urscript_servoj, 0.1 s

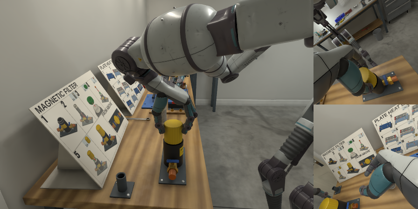R joints 26 46 -8 138 27 -64 107, 626 -207 201, 47 73 -51, 77 -62 -18, 20, tips 21 30 153, 23 85 155, 9 54 93. L joints 116 17 -106 72 120 -105 -140, 707 42 148, 0 0 -100, 97 -25 0, 49, tips 22 -23 153, 30 -91 154, 6 -94 154. Torso joints 464. Base. Camera 900 554 457, -25 -89 -39, -96 28 -3
servoj([0.4527, 0.8030, -0.1414, 2.4044, 0.4651, -1.1179, 1.8682]) # right
rq_move(213) # right
set_thumb([0.021, 0.030, 0.153]) # right
set_index([0.023, 0.085, 0.155]) # right
set_middle([0.009, 0.054, 0.093]) # right
servoj([2.0324, 0.2999, -1.8424, 1.2595, 2.0923, -1.8329, -2.4485]) # left
rq_move(149) # left
set_thumb([0.022, -0.023, 0.153]) # left
set_index([0.030, -0.091, 0.154]) # left
set_middle([0.006, -0.094, 0.154]) # left
set_torso([0.464])
set_base([0.000, 0.000, 0.0000])

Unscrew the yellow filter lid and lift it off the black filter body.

servoj([0.4474, 0.8012, -0.1436, 2.4026, 0.4609, -1.1149, 1.8675]) # right
set_thumb([0.022, 0.031, 0.153]) # right
set_index([0.022, 0.085, 0.155]) # right
set_middle([0.008, 0.054, 0.093]) # right
servoj([2.0237, 0.3200, -1.8362, 1.2557, 2.1401, -1.7873, -2.3409]) # left
rq_move(183) # left
set_thumb([0.024, -0.054, 0.145]) # left
set_index([0.029, -0.072, 0.150]) # left
set_middle([0.006, -0.081, 0.151]) # left
set_torso([0.466])
